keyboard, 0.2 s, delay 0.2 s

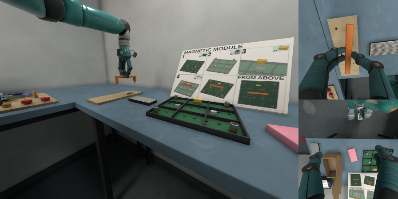R 232 -144 -9, 0 100 0, -84 0 54, 126, tips 0 -75 146, 12 74 147, -12 74 147. L -134 21 591, 0 100 1, 69 1 -73, 11, tips 0 14 144, 12 -13 146, -12 -13 146. Base. Head 33 16. Camera 940, 0 27 96, 100 0 0

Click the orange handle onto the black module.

L> d43 r2 s37 e11 x11
